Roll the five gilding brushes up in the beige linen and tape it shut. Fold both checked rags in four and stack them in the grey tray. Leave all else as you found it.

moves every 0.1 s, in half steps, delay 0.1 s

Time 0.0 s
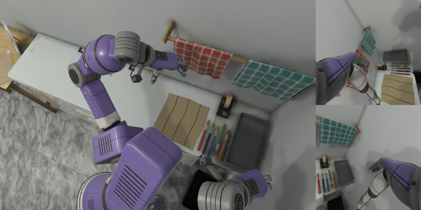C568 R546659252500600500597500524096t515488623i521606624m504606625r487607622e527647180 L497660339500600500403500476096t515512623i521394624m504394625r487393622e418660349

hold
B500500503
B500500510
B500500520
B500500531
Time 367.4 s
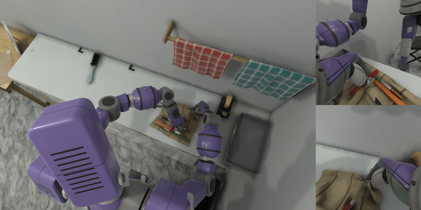C568 R530782350452587508540514591000t514541625i520552626m504551625r488547622e529741250 L500778324493598483443510581005t516463624i521442625m504443625r487445621e427712331

L491498493
L491498493
L491498493
L491498493
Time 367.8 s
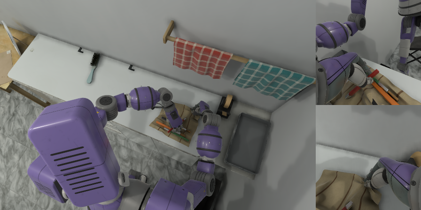C568 R530782350451587508540514591000t514541625i520552626m504551625r488547622e529741250 L498777322493598483443510582005t516463624i521442625m504443625r487445621e423713332

L491498493t500486495i500510496
L491498493
L491498493
hold
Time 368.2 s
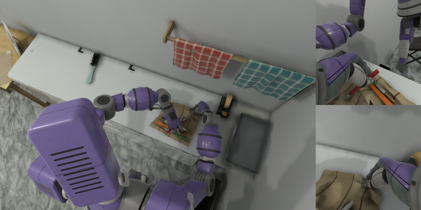C568 R530782350452587508540514591000t514541625i520552626m504551625r488547622e529741250 L496777321493598483443510581005t515463624i521443625m504443625r487445621e420713333

hold
hold
hold
hold
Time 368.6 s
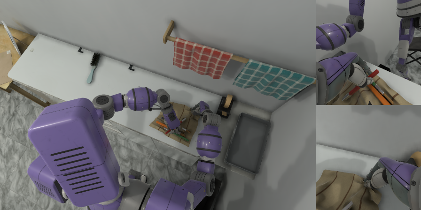C568 R530782350452587508540514591000t514541625i520552626m504551625r488547622e529741250 L495777321493598483443510581005t515463624i521443625m504443625r487445621e420713333

hold
L495498497
L488498492
L486498490
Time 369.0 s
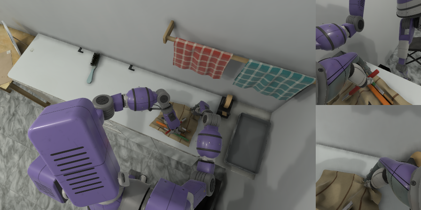C568 R530782350451587508540514591000t514541625i520552626m504551625r488547622e529741250 L495776320493598483443510582005t515463624i521442625m504443625r487445621e418713333

L486496490e483494509
L486494490
L486496490
L488496490
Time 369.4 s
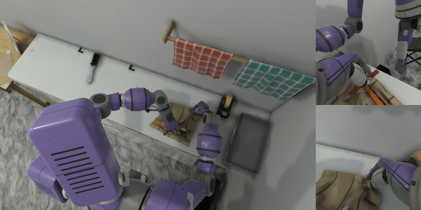C568 R530782350451587508540514591000t515541625i520551626m504551625r488547622e529742250 L492776318493598483443510581005t515463624i521443625m504443625r487445621e415712335

L486496492
L486496492
L486496490
L486496490
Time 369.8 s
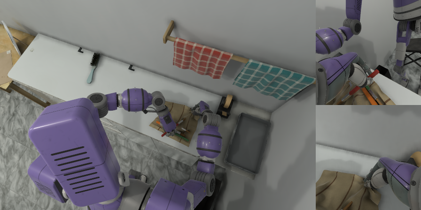C568 R530782350452587508540514591000t515541625i520551626m504551625r488547622e529742250 L489775316493598483443510582005t515463624i521443625m504443624r487445621e411712336

L488496492
L493498495
hold
hold
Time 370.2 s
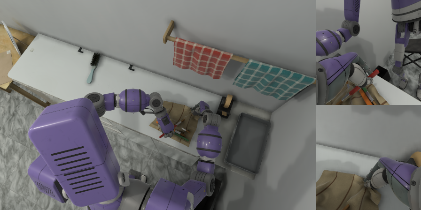C568 R530782350452587508540514591000t515541625i520551626m504551625r488547622e529742250 L487774315493598483443510582005t515463624i521443625m504443624r487445621e409712336

Li499510496m501503499r501503499
hold
L500498500
L496490503503496495500
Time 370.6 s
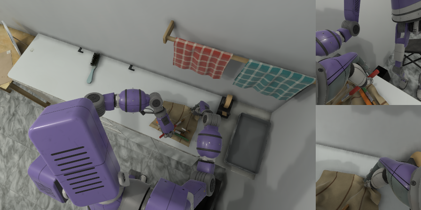C568 R530782350452587508540514591000t515541625i520551626m504551625r488547622e529742250 L487774315493598483443510581005t515463624i521443625m504443625r488445621e409712336

R500500500500500498500 L491478508507490491500
R498498500499500496500 L480472516508484488500
R498498500497500496500 L471470521510480486500
R498500500499500496500 L477480520508476490500e438480505
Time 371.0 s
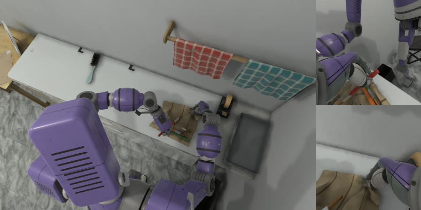C568 R530782350453588507540514591000t515541625i520551626m504551625r488547622e529741251 L483769318503599489435510575005t515463624i521443625m504443625r488445621e397709337

R500500500501500496500 L487490517503472495500
R500502500499500496500 L491496516500470498500
R500500500499500494500 L491498516502470500500
R500500500501500494500 L491498520502470500500
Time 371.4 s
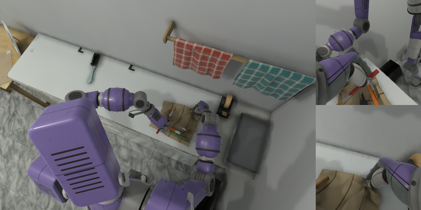C568 R530782350456589507540513591000t515541625i520551626m504551625r488547622e529742250 L481767321507599492422511562005t515463624i521443625m504443625r488445621e390707337

R500500500501500496500 L490498524502470500500
R502500502501498496500 L488498526502470500500
R502500502501498496500 L488496526502470498500
R502500500501500494500 L489498528502470498500
